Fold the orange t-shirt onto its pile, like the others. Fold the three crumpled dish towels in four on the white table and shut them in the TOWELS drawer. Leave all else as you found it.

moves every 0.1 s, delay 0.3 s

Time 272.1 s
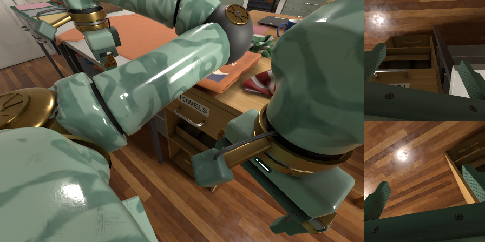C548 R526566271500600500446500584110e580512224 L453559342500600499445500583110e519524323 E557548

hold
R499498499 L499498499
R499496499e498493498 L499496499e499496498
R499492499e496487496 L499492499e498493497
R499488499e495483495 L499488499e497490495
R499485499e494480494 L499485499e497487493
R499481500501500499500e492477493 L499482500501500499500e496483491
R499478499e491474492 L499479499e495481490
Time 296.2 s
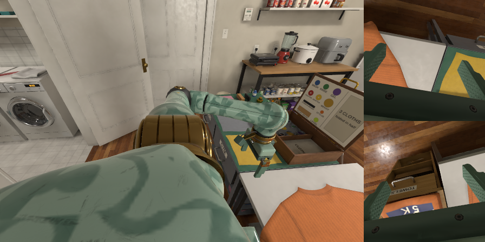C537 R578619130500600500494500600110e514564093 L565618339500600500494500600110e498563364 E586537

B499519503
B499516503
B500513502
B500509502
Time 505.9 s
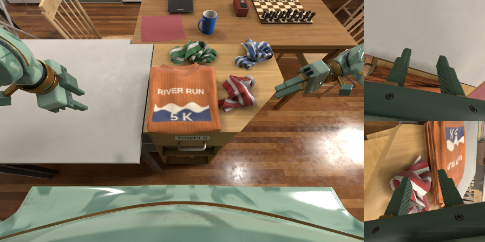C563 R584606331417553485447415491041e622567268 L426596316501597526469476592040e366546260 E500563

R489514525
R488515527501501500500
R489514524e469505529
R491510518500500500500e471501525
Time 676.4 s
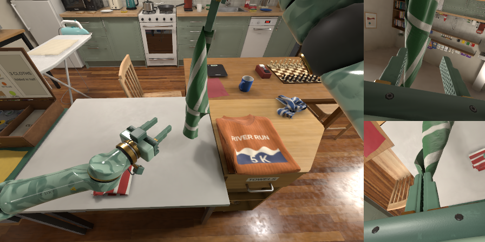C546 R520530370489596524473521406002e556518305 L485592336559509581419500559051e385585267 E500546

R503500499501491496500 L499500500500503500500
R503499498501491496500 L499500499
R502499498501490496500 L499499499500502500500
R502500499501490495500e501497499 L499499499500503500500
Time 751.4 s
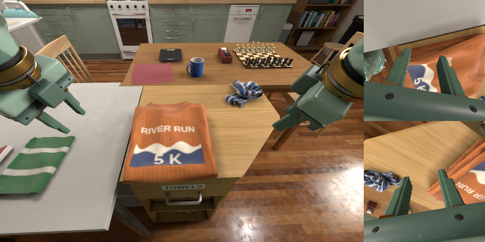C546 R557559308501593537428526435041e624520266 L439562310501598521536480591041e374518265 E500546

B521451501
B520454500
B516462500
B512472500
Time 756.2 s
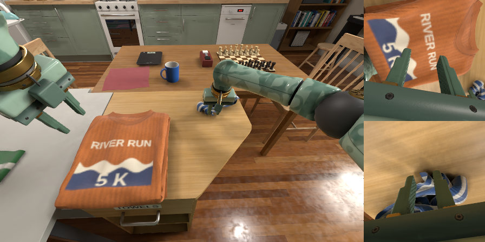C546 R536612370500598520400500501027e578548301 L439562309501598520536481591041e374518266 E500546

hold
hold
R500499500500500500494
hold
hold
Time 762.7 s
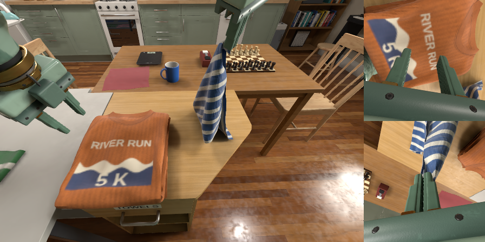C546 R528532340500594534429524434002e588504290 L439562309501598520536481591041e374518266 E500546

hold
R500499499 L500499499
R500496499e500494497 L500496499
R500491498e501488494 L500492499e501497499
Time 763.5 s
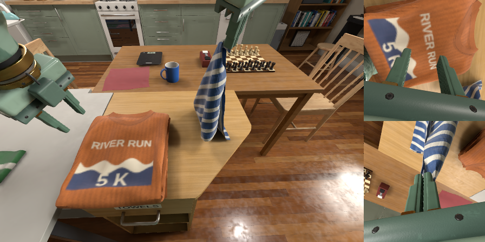C546 R528531341500594535429525434002e588503289 L439561310501598520536481591041e374519266 E500546

R500472498e496474491 L500473498e503479496
R500473499e496475491 L500473499e503477496
R500476499e496477493 L500476500e503478496
R500478499e497478493 L500478500e503479496
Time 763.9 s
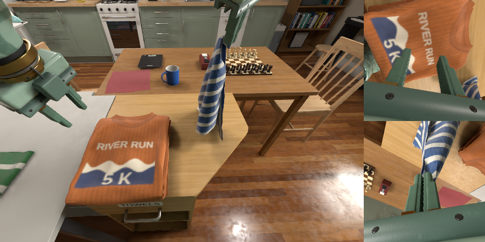C546 R529530344500594535429525434002e587501290 L439561314501598521536480591041e375521269 E500546

R500477499e497478493 L500477500e503479496
R500479499e497479494 L500479499e502480496
R500478500e497479494 L500478499e502479496
R500476500e496478494 L500477500e503478496
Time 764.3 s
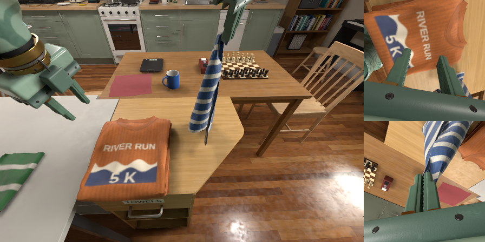C546 R529530349500594535429525434002e585501291 L439560318501598521536480591041e376521272 E500546

R500477499e497479494 L500478499e503479497
R500478499e497480495 L500478499e502480497
R500477500e496478495 L500476500e503478497
R500477500e497478495 L499478500e502477497
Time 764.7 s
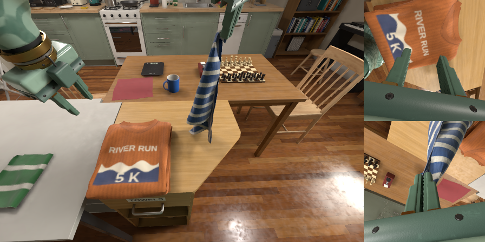C546 R529530353500594535429525434002e583501293 L439560323501598521536480591041e377522275 E500546

R500478500e497479495 L499478499e502478496
R500477500e497479495 L500477499e502478497
R500477500e497479496 L500476500e503478498
R500477500e497478496 L500476500e503477498
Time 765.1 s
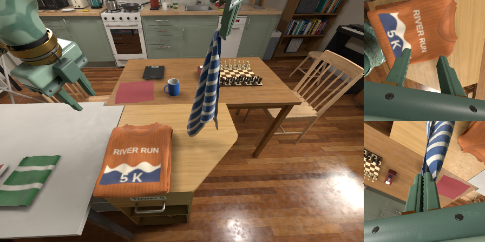C546 R529530357500594535429525434002e581502295 L439561327501598521536480591041e378523277 E500546

R500477499e497478496 L500477499e503477498
R500476499e497478496 L500477499e503477498
R500477500e497479497 L500477500e503478498
R500477500e497479497 L500477500e503477498
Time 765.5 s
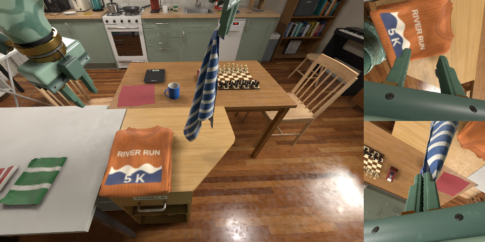C546 R529531361500594535429525434002e580502297 L439561330501598521536480591041e379523279 E500546

R500478500e497479497 L500478500e502478498
R500477500e497479497 L500477499e503478499
R500478500e497479497 L500477499e502479499
R500478499e497480497 L500478500e502479499
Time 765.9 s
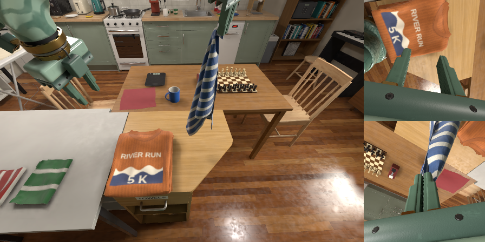C546 R529531364501594535429525434002e578503298 L439561333501598521536480591041e380523281 E500546

R500481499e498482498 L500481500499500501500e502482500
R500482500e498483499 L500482500e502483500
R501484501e499484500 L500484500500500500500e501483499
R500487500e500487500 L500488500e500486498
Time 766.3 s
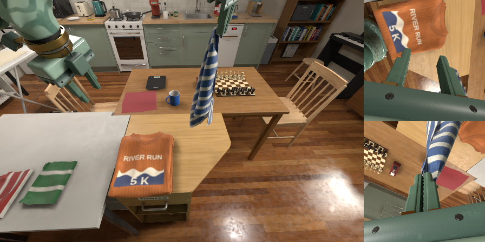C546 R529531366501594535429525434002e577504299 L439561335501598521536480591041e381524283 E500546

R500492499e501492500 L500492499
hold
hold
hold
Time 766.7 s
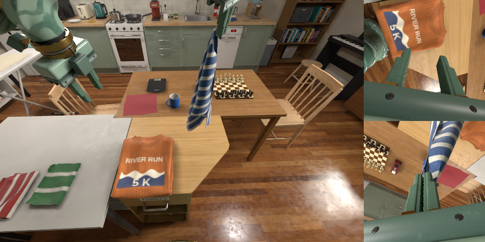C546 R529533368501594535429525434002e576505301 L439563337501598520536481591041e381525284 E500546

hold
hold
hold
hold
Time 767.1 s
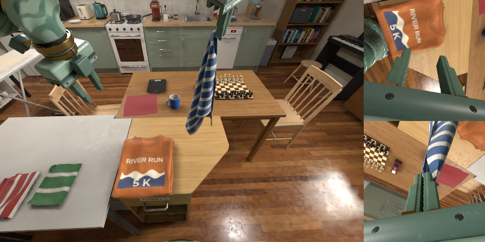C546 R529534368501594535429525434002e577506301 L439563337501598520536481591041e381525284 E500546

R500499500499500500500
hold
hold
hold
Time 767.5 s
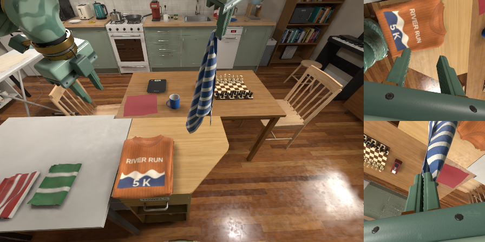C546 R529533368501594535429525434002e577506301 L439563337501598521536481591041e381525284 E500546

hold
hold
hold
hold
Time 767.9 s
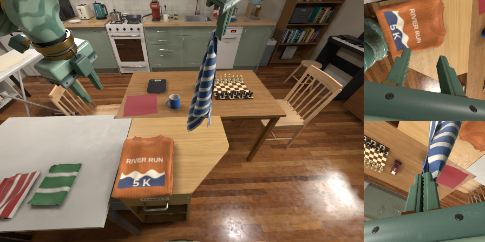C546 R529533368501594534429525434002e576506301 L439563337501598521536481591041e381525284 E500546

hold
hold
hold
hold
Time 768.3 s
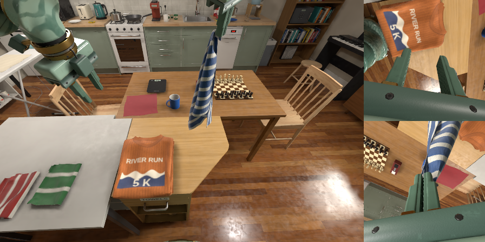C546 R529533368501594534429525434002e576506301 L439563337501598521536481591041e381525284 E500546

hold
hold
hold
hold
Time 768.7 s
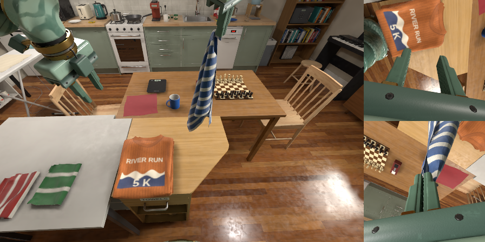C546 R529533368501594534429525434002e576506301 L439563337501598521536481591041e381525284 E500546

hold
hold
hold
hold
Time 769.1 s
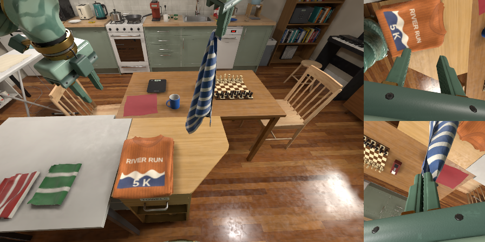C546 R529533368501594534429525434002e576506301 L439563337501598521536481591041e381525284 E500546

hold
hold
E509501
E531504
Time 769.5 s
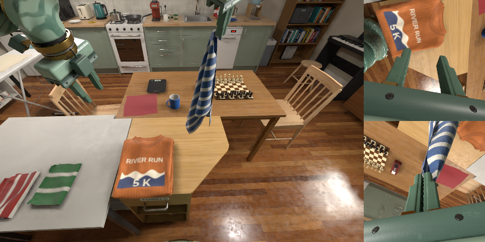C546 R529533368501594534429525434002e576506301 L439563337501598521536481591041e381525284 E500546

E562507
E596511
E624514
E645517
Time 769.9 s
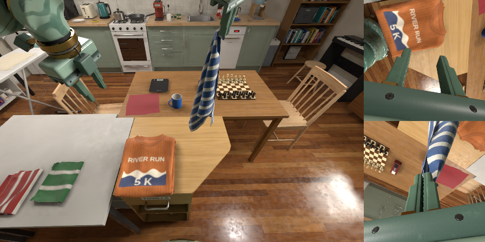C546 R534533367502594534427525437002e578505298 L443563339501598520539481590041e383525289 E502546

E655518
E653518
E641516
E619514
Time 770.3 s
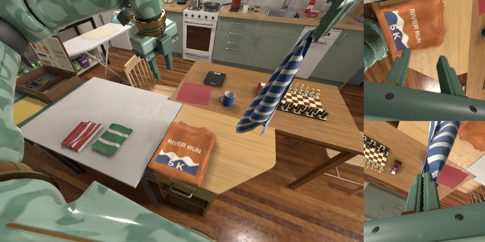C549 R591532338517594530406525476002e600505257 L497562354510598518575481563041e421524335 E529549

E588510
E553506
hold
hold
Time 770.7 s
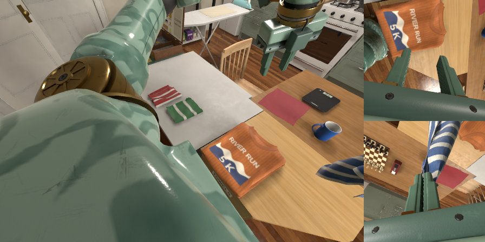C553 R635531267531594515409525535002e596503195 L568561334519598508598481508041e495523362 E564553

hold
hold
hold
hold
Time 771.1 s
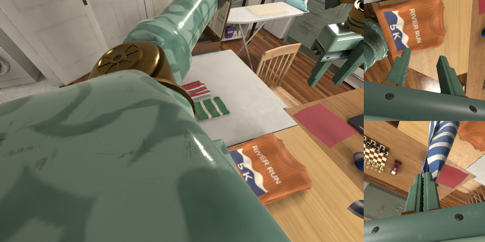C554 R639531242533594509417525550002e587503179 L585561320520598505598481490041e518522361 E574554

hold
hold
hold
E499500
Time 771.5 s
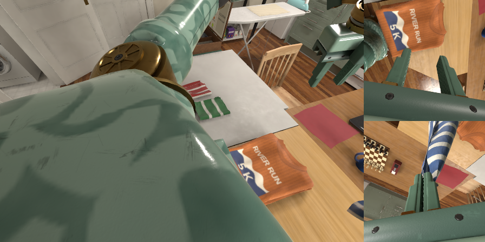C554 R639531242533594509417525551002e587503178 L585561320520598505598481490041e519522361 E574554

E485498
E460495
E427492
E395488
E369485
E352483
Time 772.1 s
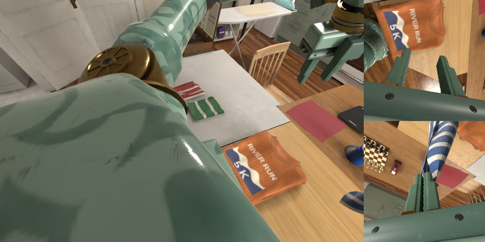C554 R638531254532594512413525543002e592503186 L577561327519598507598481499041e507523362 E569554

E345482
E350483
E364484
E390487
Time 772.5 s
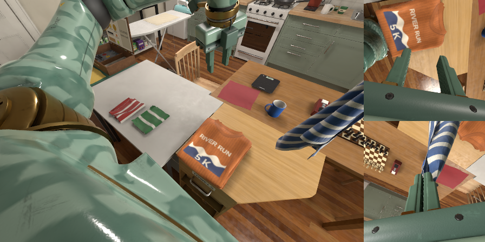C550 R607532322522594527403525492002e603504240 L518562353513598516585481550041e439524347 E538550

E422491
hold
hold
hold
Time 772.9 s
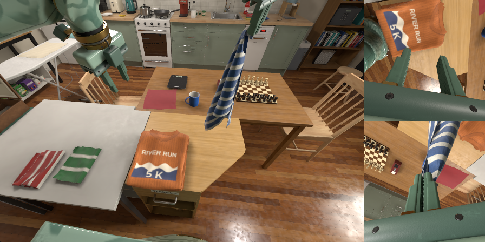C546 R543533365504594534422525442002e583505293 L451563343503598520545481587041e387525296 E506546

hold
hold
hold
hold
hold
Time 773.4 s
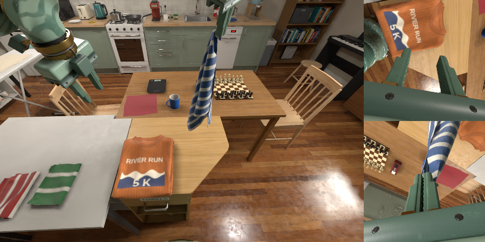C546 R529533368501594534429525434002e576506301 L439563337501598521536481591041e381525284 E500546

hold
hold
hold
hold
hold
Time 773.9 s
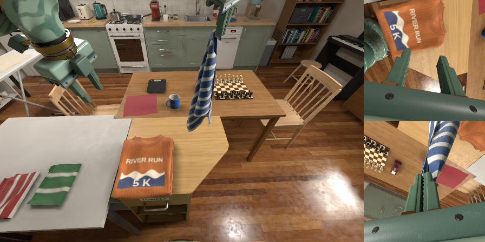C546 R529533368500594534429525434002e576506301 L439563337501598521536481591041e381525284 E500546

hold
hold
hold
hold
